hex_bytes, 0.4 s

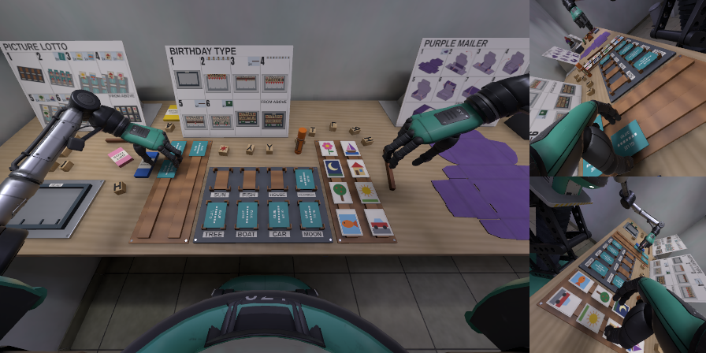R 334 324 270, 0 100 1, -100 0 0, 44, tips 15 17 124, 24 76 125, 6 77 125, -10 40 67, -21 39 59. L -325 443 364, 1 100 0, -100 1 0, 65, tips 15 -6 125, 23 -86 126, 6 -87 126, -10 -40 66, -21 -39 60. Base. Head 0 48. Camera 493, 0 82 57, 100 0 0

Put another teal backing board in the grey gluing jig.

8008008008008008008998008008008008008008008008008008008008008008007FB7F890F80080080050A800800800800800800800800800800800800800800800800800800800800
